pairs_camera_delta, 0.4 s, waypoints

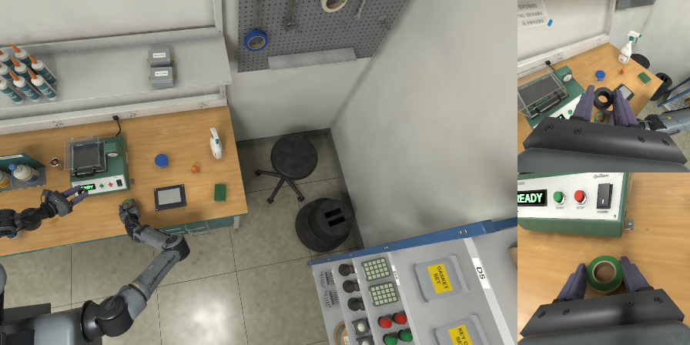R -719 176 1716, -46 -49 74, 86 -47 22, 61. L -758 83 1339, 50 -45 74, 78 61 -15, 35. Base. Camera 1751, 7 -32 -94

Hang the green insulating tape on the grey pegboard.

R: position x=+2 y=-4 z=-20 rotation rx=+0.0 ry=+0.1 rz=+0.0 grip=-13 | L: position x=+0 y=+0 z=+0 grip=-12 | base forward=+0 left=+0 turn_left=+0.0
